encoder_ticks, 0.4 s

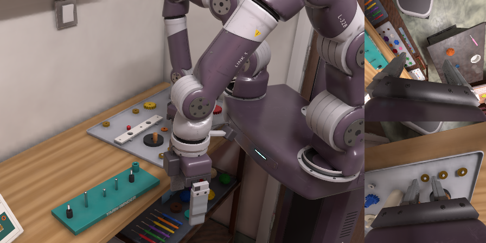R joints 54 27 43 122 -1 -12 2, 187 -359 46, 0 0 -100, 82 57 0, 34. L joints -4 8 23 114 0 36 4, 378 168 233, 0 0 -100, 0 100 0, 94. Torso joints 735. Base. Camera 623 717 743, -33 -81 -48, -93 36 5
2657,2359,2533,3438,2039,1910,2074,34,2007,2134,2309,3340,2048,2458,2089,94,735,0,0,2048

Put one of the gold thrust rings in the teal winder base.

2654,2392,2548,3412,2052,1887,2064,34,2007,2134,2308,3340,2047,2458,2090,94,735,0,0,2048
